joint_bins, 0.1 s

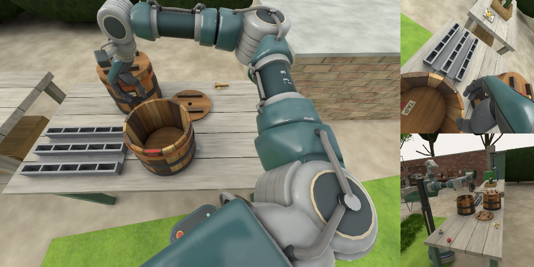R joints 99 35 -90 93 94 -75 6, 552 -44 272, -17 -24 -96, 59 76 -29, 44, tips 15 18 124, 24 77 126, 6 77 125, -10 41 63, -22 40 58. Torso joints 690. Base. Head -31 58. Camera 113 -39 626, 45 -28 -85, -52 -85 0

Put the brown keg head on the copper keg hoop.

125 132 126 119 122 129 139 119 128 128 128 128 128 128 128 128 128 128 128 128 128 128 128 128 128 128 128 128 128
